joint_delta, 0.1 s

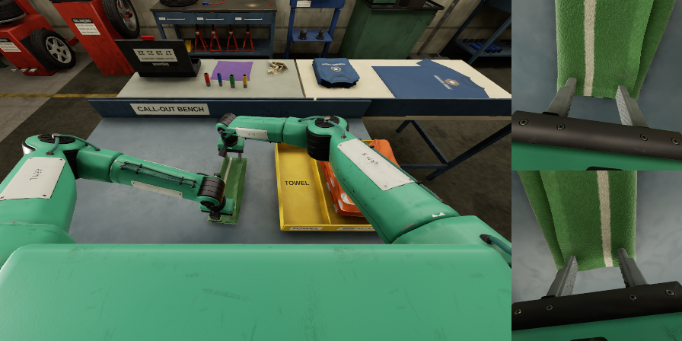R joints 74 -6 -103 52 -95 71 64, 639 112 836, -1 1 -100, 6 100 1, 56. L joints 72 38 -114 126 56 -73 90, 358 136 835, 1 2 -100, -13 -99 -2, 56. Torso joints 718. Base. Head 0 56. Camera 127 2 1497, 56 0 -83, 0 -100 0

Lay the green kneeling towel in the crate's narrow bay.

R493497498490498495514500 L497498493493494509514500 B500500500
